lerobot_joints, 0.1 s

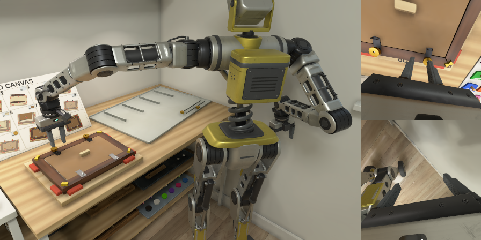R joints -52 12 5 135 0 -85 0, 112 -308 -15, -1 -20 -98, 11 -97 20, 110. L joints 83 110 -121 62 112 -58 -19, 95 722 84, 0 0 -100, -58 81 0, 33. Torso joints 484. Base. Camera -826 439 637, 86 -20 -46, -21 -98 4
{"right_j1.pos": -52.1, "right_j2.pos": 11.7, "right_j3.pos": 5.4, "right_j4.pos": 135.0, "right_j5.pos": -0.1, "right_j6.pos": -84.9, "right_j7.pos": -0.3, "right_grip.pos": 100, "left_j1.pos": 82.9, "left_j2.pos": 109.7, "left_j3.pos": -121.4, "left_j4.pos": 62.3, "left_j5.pos": 112.3, "left_j6.pos": -58.0, "left_j7.pos": -18.7, "left_grip.pos": 30, "t1.pos": 484.1, "forward.pos": 0.0, "left.pos": 0.0, "turn_left.pos": 0.0}

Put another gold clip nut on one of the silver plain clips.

{"right_j1.pos": -52.0, "right_j2.pos": 11.7, "right_j3.pos": 5.3, "right_j4.pos": 134.7, "right_j5.pos": -0.1, "right_j6.pos": -84.7, "right_j7.pos": -0.3, "right_grip.pos": 100, "left_j1.pos": 78.4, "left_j2.pos": 113.5, "left_j3.pos": -114.4, "left_j4.pos": 78.0, "left_j5.pos": 103.6, "left_j6.pos": -56.9, "left_j7.pos": -11.2, "left_grip.pos": 30, "t1.pos": 485.7, "forward.pos": 0.1, "left.pos": 0.0, "turn_left.pos": 0.0}
